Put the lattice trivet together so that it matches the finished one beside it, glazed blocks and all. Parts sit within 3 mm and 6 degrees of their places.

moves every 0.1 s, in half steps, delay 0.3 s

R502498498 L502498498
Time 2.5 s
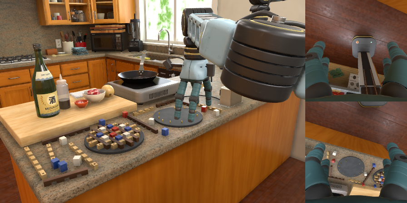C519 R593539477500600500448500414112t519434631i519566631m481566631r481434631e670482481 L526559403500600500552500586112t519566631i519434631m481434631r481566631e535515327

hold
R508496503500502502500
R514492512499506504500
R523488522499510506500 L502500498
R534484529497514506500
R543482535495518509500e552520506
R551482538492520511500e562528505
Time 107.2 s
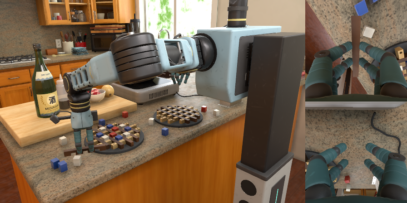C519 R537590596501600499575500567034t519475631i519525631m481525631r481475631e610520577 L443600428500600500474500597008t519512630i519487630m481487630r481512630e491521372

L602482628502546498500
L604488629502546498500
L604494629502546498500
L604500629502544498500
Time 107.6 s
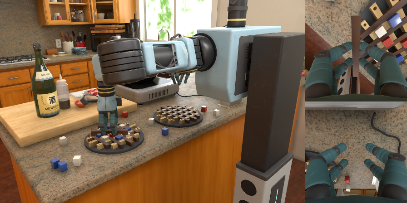C519 R537590596501600500575500567034t519475631i519525631m481525631r481475631e610520577 L458595447500600499497501600008t519512630i519487630m481487630r481512630e483523376

L604506629502544498500e408546654
L604512629500544498500
L604516629500546498500
L605522627502546498500
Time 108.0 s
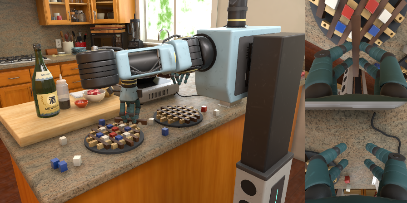C519 R537590596501600500575500567034t519475631i519525631m481525631r481475631e610520577 L478594472500600500527500596008t519512630i519487630m481487630r481512630e466530394

L605524627502544498500
L603526624502544498500
L600528620502544500500
L584532601504536501500
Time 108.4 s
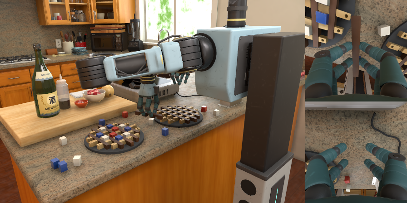C519 R537590597501600500575500567034t519475631i519525631m481525631r481475631e610519577 L495597494500600499552501585008t519512630i519487630m481487630r481512630e455538425

L566536576504528499500e538518597
L540528544504516499500
hold
hold
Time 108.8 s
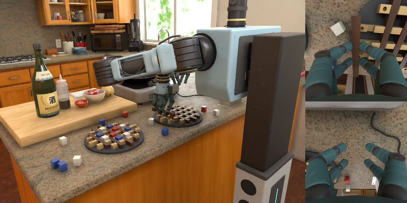C519 R538590597501600499575500567034t519475631i519525631m481525631r481475631e610519577 L511603514500600499571501571008t519512630i519487630m481487630r481512630e460545454

hold
hold
hold
hold
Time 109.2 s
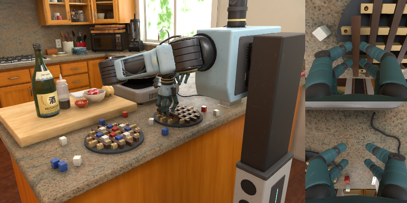C519 R538590597500600499575500567034t519475631i519525631m481525631r481475631e610520577 L514605518500600500574500567008t519512630i519487630m481487630r481512630e463546461

L500500498
L499500496
hold
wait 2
L500500498
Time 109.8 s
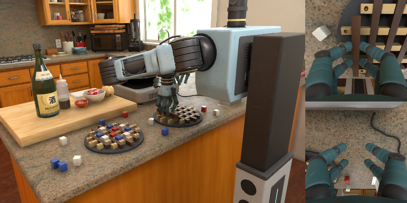C519 R538590597500600499575500567034t519475631i519525631m481525631r481475631e610520577 L514606518500600500574499567008t519512630i519487630m481487630r481512630e463546461

L500504498
L500508498500500502500
L500510498
L500512498
L500512498
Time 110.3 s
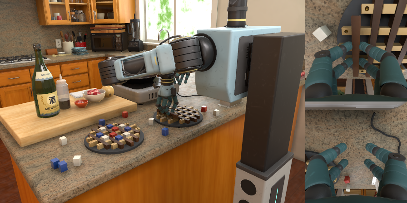C519 R538590597500600499575500567034t519475631i519525631m481525631r481475631e610520577 L514606517500600500574499567008t519512630i519487630m481487630r481512630e463546460

L502512498
L502512498t500488495i500523488m500522489r500480490
L500514498
L500514498
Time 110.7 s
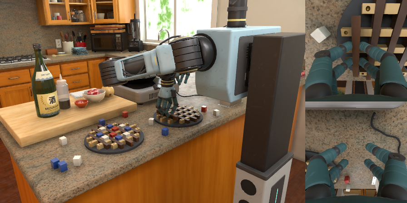C519 R538590597500600499575500567034t519475631i519525631m481525631r481475631e610520577 L514608517500600500574500567008t519512630i519487630m481487630r481512630e463547461

L500514498
L501514496
L500514498
hold
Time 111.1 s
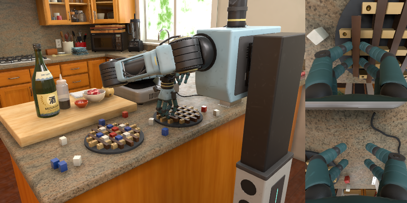C519 R538590597500600499575500567034t519475631i519525631m481525631r481475631e610520577 L514610518500600500574500567008t519512630i519487630m481487630r481512630e463548461

L500502498
hold
hold
L500500498t500493497i500513494m500513494r500488495
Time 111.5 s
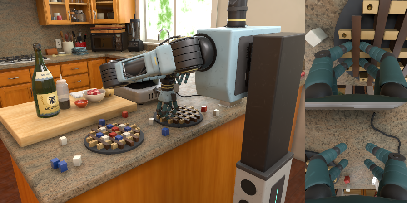C519 R538590597500600499575500567034t519475631i519525631m481525631r481475631e610520577 L514612518500600500574500567008t519512630i519488630m481487630r481512630e464549461

L500498498t500499500i500501500m500501500r500499500
L500496498t500502500i500498500m500498500r500502500
L500492498t500504500i500496500m500496500r500504500
L500478498t500509500i500491500m500491500r500509500
L501462494498498498500t500510500i500490500m500490500r500510500
L500442476497496493500t500507501i500493501m500493501
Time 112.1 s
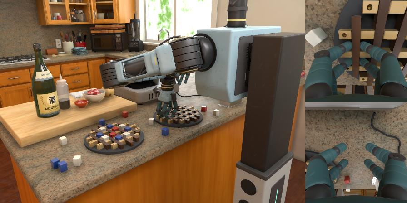C519 R538590597501600499575500567034t519475631i519525631m481525631r481475631e610520577 L514612518500600500574500567012t519514630i519485631m481485630r481514631e464548461

L499434453492490489500
L496450415485484480500
L496474380478478472500
L495494358472474468500
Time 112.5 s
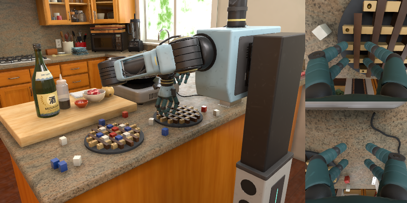C519 R538590597500600499575500567034t519475631i519525631m481525631r481475631e610520577 L514605516502600499573499568030t519523631i519477631m481477631r481523631e463546460

L495504356470472467500
L496516378472476472500
L499524409477484478500
L500522447486490488500
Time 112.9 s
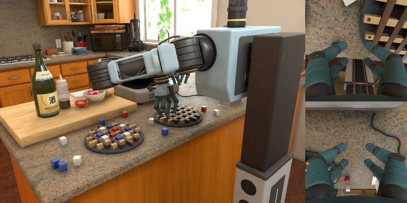C519 R538590597500600499575500567034t519475631i519525631m481525631r481475631e610520577 L513600496518598488563497577031t519524631i519476631m481476631r481524631e457545444

L502512476
L501504492
hold
hold
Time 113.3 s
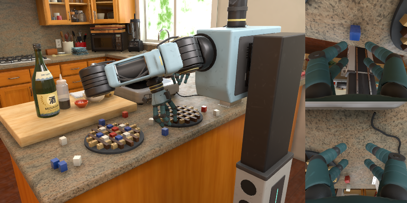C519 R537590596501600499575500567034t519475631i519525631m481525631r481475631e610520577 L513604481531593480555500583031t519524631i519476631m481476631r481524631e456545428

L500508498500508500500
L500516498500514500500
L500524498500516500500
L500526498500514500500
L500526498500510500500
